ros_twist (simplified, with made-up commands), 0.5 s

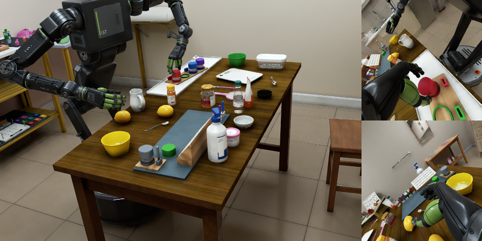R 378 -224 913, 42 87 -25, 90 -43 0, 66, tips 15 6 125, 21 87 125, 4 87 125, -12 87 122, -28 88 109. L 208 316 829, -1 0 -100, -12 99 0, 62, tips 16 -8 124, 24 -86 126, 6 -85 125, -10 -40 66, -21 -39 60. Base. Camera 1586 -1137 1514, -61 65 -45, 75 65 -9

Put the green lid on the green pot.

right_twist: {linear: {x: 0.000, y: 0.000, z: 0.000}, angular: {x: 0.00, y: 0.00, z: 0.00}}
right_gripper: {position: 0.067}
right_thumb: {thumb_x: 0.000, thumb_y: 0.000, thumb_z: 0.000}
right_index: {index_x: 0.000, index_y: 0.000, index_z: 0.000}
right_middle: {middle_x: 0.000, middle_y: 0.000, middle_z: 0.000}
right_ring: {ring_x: 0.000, ring_y: 0.000, ring_z: 0.000}
right_little: {little_x: 0.000, little_y: 0.000, little_z: 0.000}
left_twist: {linear: {x: 0.002, y: 0.000, z: 0.105}, angular: {x: 0.00, y: 0.00, z: 0.00}}
left_gripper: {position: 0.063}
left_thumb: {thumb_x: 0.000, thumb_y: 0.000, thumb_z: 0.000}
left_index: {index_x: 0.000, index_y: 0.000, index_z: 0.000}
left_middle: {middle_x: 0.000, middle_y: 0.000, middle_z: 0.000}
left_ring: {ring_x: 0.000, ring_y: 0.000, ring_z: 0.000}
left_little: {little_x: 0.000, little_y: 0.000, little_z: 0.000}
cmd_vel: {linear: {x: 0.000, y: 0.000}, angular: {z: 0.000}}
